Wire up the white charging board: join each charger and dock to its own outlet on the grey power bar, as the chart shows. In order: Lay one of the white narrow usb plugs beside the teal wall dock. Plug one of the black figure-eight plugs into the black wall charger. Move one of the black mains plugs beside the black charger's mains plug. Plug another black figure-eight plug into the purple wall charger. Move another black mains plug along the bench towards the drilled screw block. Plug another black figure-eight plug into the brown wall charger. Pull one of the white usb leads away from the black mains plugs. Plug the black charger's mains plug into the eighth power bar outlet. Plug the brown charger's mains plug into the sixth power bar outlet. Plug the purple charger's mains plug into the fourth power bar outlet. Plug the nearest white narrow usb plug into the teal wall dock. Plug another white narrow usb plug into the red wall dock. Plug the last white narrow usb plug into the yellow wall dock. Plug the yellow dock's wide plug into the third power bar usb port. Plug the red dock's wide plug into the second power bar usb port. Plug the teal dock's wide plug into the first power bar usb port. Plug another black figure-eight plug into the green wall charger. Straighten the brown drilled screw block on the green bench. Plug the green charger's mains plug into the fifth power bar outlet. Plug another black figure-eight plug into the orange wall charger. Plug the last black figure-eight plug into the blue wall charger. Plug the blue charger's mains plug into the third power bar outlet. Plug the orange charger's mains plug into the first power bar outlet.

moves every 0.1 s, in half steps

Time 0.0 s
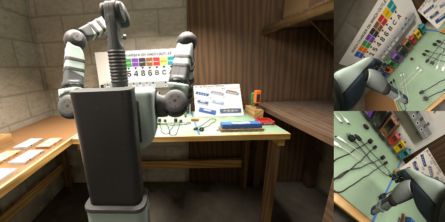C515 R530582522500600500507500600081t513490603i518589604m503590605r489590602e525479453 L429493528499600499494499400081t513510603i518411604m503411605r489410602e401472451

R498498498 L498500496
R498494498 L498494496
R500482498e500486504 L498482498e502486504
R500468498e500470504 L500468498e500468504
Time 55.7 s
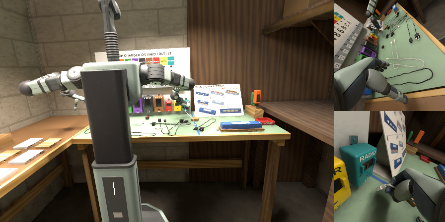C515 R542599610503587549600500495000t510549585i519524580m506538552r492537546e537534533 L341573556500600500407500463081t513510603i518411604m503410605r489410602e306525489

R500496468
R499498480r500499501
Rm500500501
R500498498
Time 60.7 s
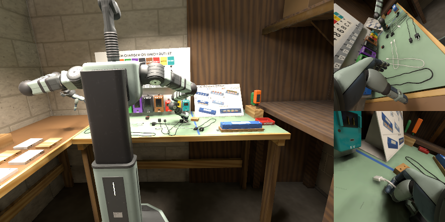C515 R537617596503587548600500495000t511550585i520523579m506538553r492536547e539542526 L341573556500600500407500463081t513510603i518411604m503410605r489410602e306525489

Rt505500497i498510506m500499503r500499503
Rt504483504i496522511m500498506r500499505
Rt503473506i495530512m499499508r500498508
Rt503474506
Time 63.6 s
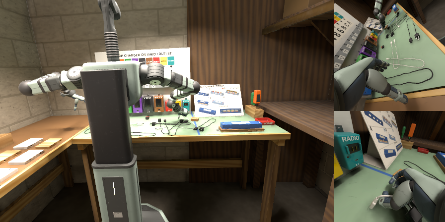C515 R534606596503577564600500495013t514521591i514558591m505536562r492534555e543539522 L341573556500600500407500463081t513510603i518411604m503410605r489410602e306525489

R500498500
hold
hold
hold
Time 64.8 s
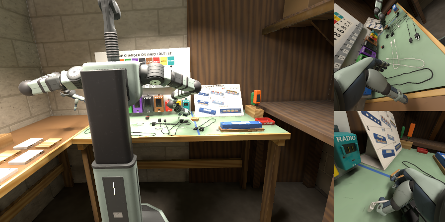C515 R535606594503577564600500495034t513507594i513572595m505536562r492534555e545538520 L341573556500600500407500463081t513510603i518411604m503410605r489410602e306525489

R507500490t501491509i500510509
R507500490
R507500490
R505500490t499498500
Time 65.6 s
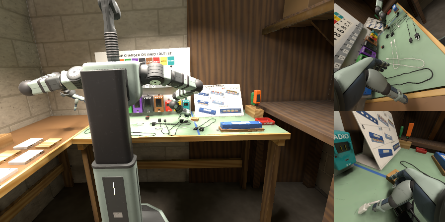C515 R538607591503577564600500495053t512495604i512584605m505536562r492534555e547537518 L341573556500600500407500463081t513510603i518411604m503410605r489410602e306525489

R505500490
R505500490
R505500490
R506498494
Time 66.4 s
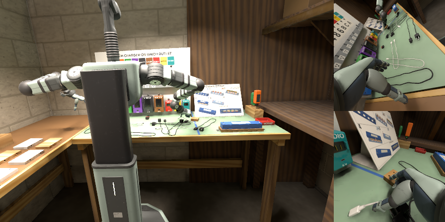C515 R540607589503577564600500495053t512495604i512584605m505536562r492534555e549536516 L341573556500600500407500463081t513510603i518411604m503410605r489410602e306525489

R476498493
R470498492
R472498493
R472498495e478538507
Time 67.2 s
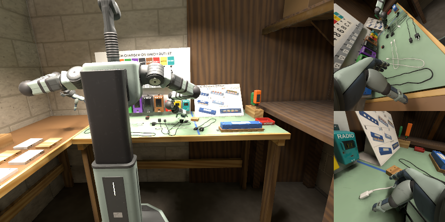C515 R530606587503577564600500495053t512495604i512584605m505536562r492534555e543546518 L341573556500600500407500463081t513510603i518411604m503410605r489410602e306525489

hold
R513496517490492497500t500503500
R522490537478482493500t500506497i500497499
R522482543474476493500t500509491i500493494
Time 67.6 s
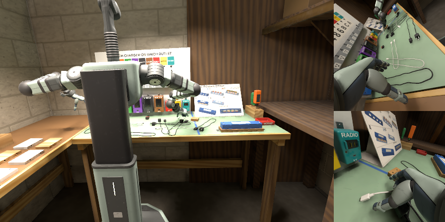C515 R532605591501581558600498501049t512498604i513583606m505536562r492534555e544541520 L341573556500600500407500463081t513510603i518411604m503410605r489410602e306525489

R514482537472476493500t500510488i500491490
R499482528472476493500t501510489i500491487
R483482519472476493500t501510493i500491490
R472478509474476493500t501511497i501490495
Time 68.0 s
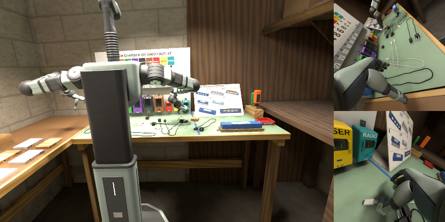C515 R533602597497592540598495519030t513511592i513570593m505536562r492534555e543536525 L341573556500600500407500463081t513510603i518411604m503410605r489410602e306525489

R464474504474476493500i501490499e476480539
R466472500474478493500t501504500i501495500e476448549
R476470497474480493500t500501500i500495500e478424549
R484470495474478493500i500496500e480428537
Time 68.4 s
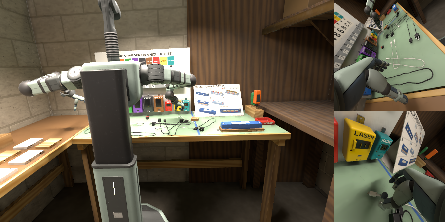C515 R526598597496597524594496534018t514518591i514561592m505536562r492534555e538527534 L341573556500600500407500463081t513510603i518411604m503410605r489410602e306525489

R486478495472478493500e480442531
R488502495476482495500t500503500e479468525
R492528498484488497500t500503499i500497499e479490521
R496532498t501500500i500500499e485498515
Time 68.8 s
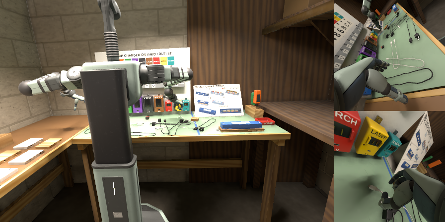C515 R523597596498600505588499547015t514520591i514557592m505536562r492534555e534519539 L341573556500600500407500463081t513510603i518411604m503410605r489410602e306525489

R500516498498498500500t501501500i500501500e492500506
hold
hold
R502518506496498494500
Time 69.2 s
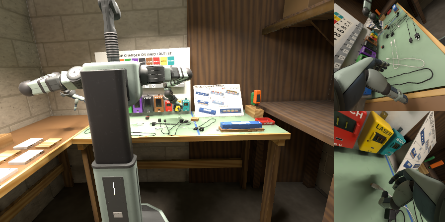C515 R523600596498600504588500548014t514521591i514558592m505536562r492534555e534519539 L341573556500600500407500463081t513510603i518411604m503410605r489410602e306525489

R503540518491496490500e459512530
R501550524489496489500e448516537
R503546520491496488500
R504536506496496492500
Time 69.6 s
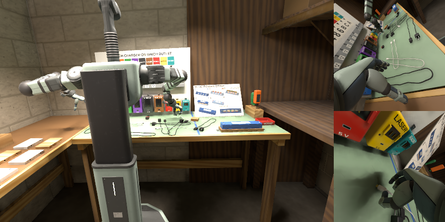C515 R523609600505600497586497551014t514521591i514558592m505536562r492534555e525522546 L341573557500600500407500463081t513510603i518411604m503410605r489410602e306525489

R508524492
R509514488500500500500
R507510490
R504504496
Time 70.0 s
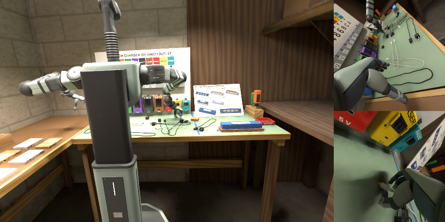C515 R525613599507600496586496551014t514521591i514558592m505536562r492534555e525524545 L341573556500600500407500463081t513510603i518411604m503410605r489410602e306526489

hold
hold
hold
Rt500502500i500498500
Rt500505500i500495500
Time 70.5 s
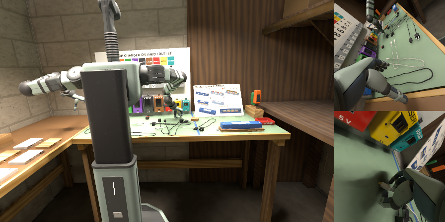C515 R525613599507600496586496551013t515521591i514557592m505536562r492534555e525524545 L341573556500600500407500463081t513510603i518411604m503410605r489410602e306525489

hold
Ri501495500
Rt500502500i501495500
Ri501495500
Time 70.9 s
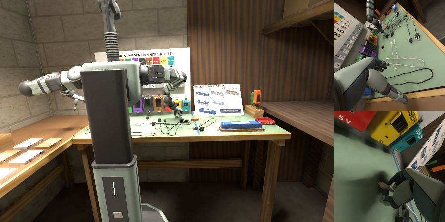C515 R525613599507600496586496551005t515526591i515551592m505536562r492534555e525524545 L341573556500600500407500463081t513510603i518411604m503410605r489410602e306525489

Rt500502500i500495500
Rt500502500i500495500
Rt500500499i500499499
Rt501502498i501497498m500500498r500500499
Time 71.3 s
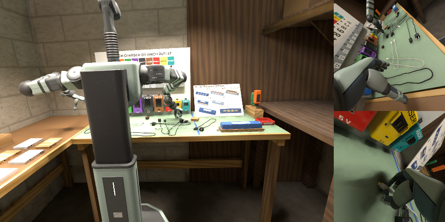C515 R525613599507600496586496551004t514526591i515549592m505536562r492534555e525524545 L341573556500600500407500463081t513510603i518411604m503410605r489410602e306525489

Ri501497497m500500497r500500497
Rt501505498i501495498
Rt500504499m500500497
Rm500500497r500500498
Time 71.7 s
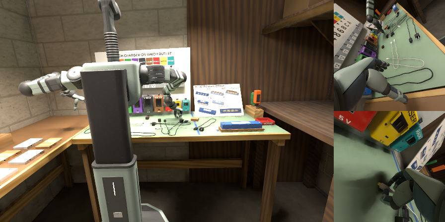C515 R525613599507600496586496551003t515526590i516548592m505537559r492534552e525524545 L341573556500600500407500463081t513510603i518411604m503410605r489410602e306525489

Rr500500498
Rm500500497r500500498
Rr500500498
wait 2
Rt500502499i500498499
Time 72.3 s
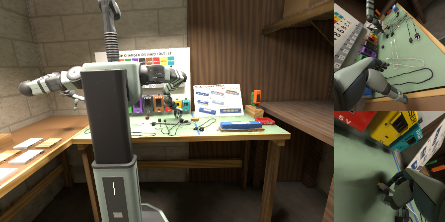C515 R525613599507600496586496551003t515526590i516548592m505537555r492534549e525524545 L341573556500600500407500463081t513510603i518411604m503410605r489410602e306525489

Rt501500500i500499500r500500501
Rt500499500i500501500
Rt500499500
Rt500499500i500502500
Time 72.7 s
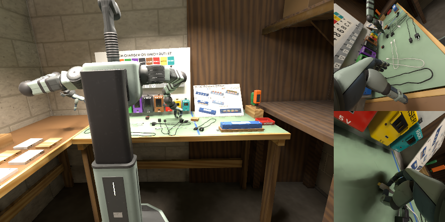C515 R525613599507600496586496551005t515525590i516549592m505537555r492534550e525524545 L341573556500600500407500463081t513510603i518411604m503410605r489410602e306525489

Rt500498500
Rt499495500i499505500m500500501
Rt499496500i499506500m500500504r500500502
Rt499499500m500500505r500500504
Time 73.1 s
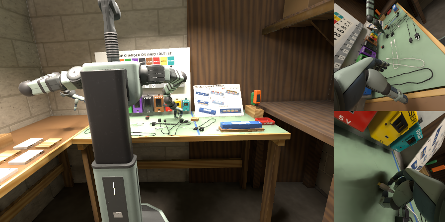C515 R525613599507600496586496551011t514521590i515553592m505536556r492534551e525524545 L341573556500600500407500463081t513510603i518411604m503410605r489410602e306525489

Rt500502500m500500505r500500504
R502500498r500500503
R504502496m500500502
R504506496r500500501
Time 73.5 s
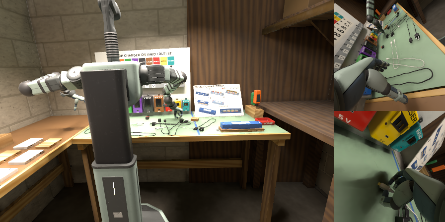C515 R525613599507600496586496551010t514523590i515556592m505536561r492534555e525524545 L341573556500600500407500463081t513510603i518411604m503410605r489410602e306525489

R504506496i500500499m500500501
R502504498
hold
hold
hold
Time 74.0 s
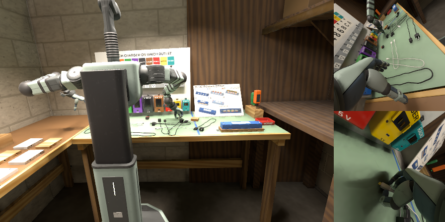C515 R525614599507600496586496551010t514523590i515556591m505536562r492534555e525525545 L341573556500600500407500463081t513510603i518411604m503410605r489410602e306525489

Rt500503500i500497500
Rt500505500i500495500
Rt500504500
Rt500503500i500495500
Ri500495500
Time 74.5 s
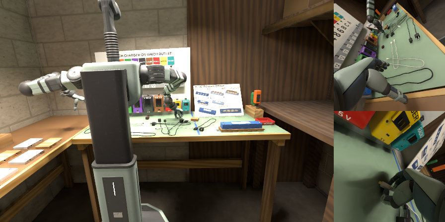C515 R525614599507600496586496551004t514527591i515551592m505536562r492534555e525525545 L341573556500600500407500463081t513510603i518411604m503410605r489410602e306525489

Rt500497500i500499500
Rt500500498i500498498m500500499r500500499
Rt501502498m500500497r500500497
Rt501504498i501496498
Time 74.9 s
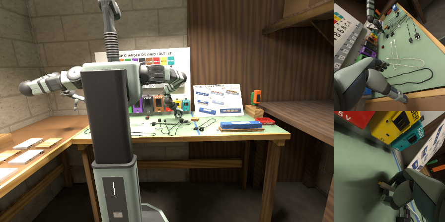C515 R525614599507600496586496551004t514526590i515550591m505536562r492534555e525525545 L341573556500600500407500463081t513510603i518411604m503410605r489410602e306525489

Rm500500497
Rm500500497r500500498
Rr500500498
Rm500500497r500500498
Rt500503499r500500498
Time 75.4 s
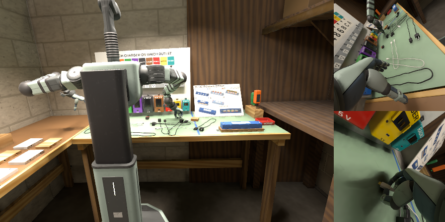C515 R525614599507600496586496551003t515527590i516549591m505536556r492534550e525525545 L341573556500600500407500463081t513510603i518411604m503410605r489410602e306525489

hold
Rm500501499r500501499
hold
R502486494t501509496i502491496
R501462490502502500500t502517491i503484490
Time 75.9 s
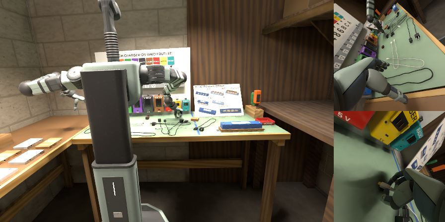C515 R525613598507600496586496551003t515527590i516549591m505537555r492535549e525524545 L341573556500600500407500463081t513510603i518411604m503410605r489410602e306525489

R503448488510508501500t503523486i504479485r500501499e514464495
R505452488518518505500i503479484m500500499e514462495
R510470491522524509500t503524485i504478483e508470496
R512488499526528509500i505478482m500500498r500501499e500478504
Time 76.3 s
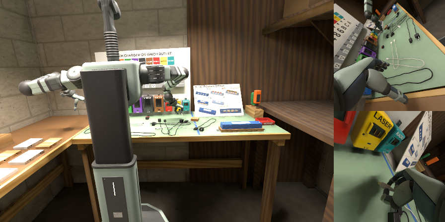C515 R526604597504600507591494541003t515528590i516548592m505537554r492536548e528517544 L341573556500600500407500463081t513510603i518411604m503410605r489410602e306525489

R516500507526528509500t503524484e496490504
R521502511526528509500
R529496513526528509500
R535494514528528509500
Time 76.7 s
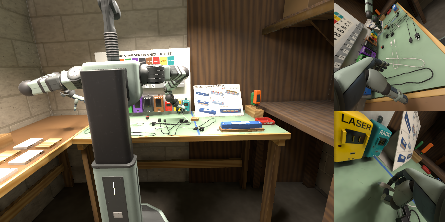C515 R531604600501596528598494518002t514528591i515548592m505537553r492536547e529516543 L341573557500600500407500463081t513510603i518411604m503410605r489410602e306525489

R541492516528526509500
R543492518529526511500
R545492526524524509500
R544490542518520507500
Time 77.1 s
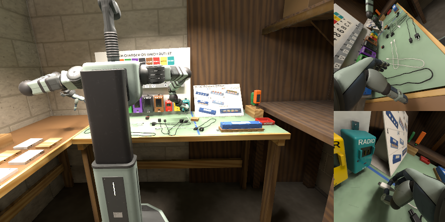C515 R540602606502589545600498499002t514528591i515548592m505537553r492536547e532518541 L341573556500600500407500463081t513510603i518411604m503410605r489410602e306525489

R535492554512514503500
R519496559506506502500
R504498546
R501498520
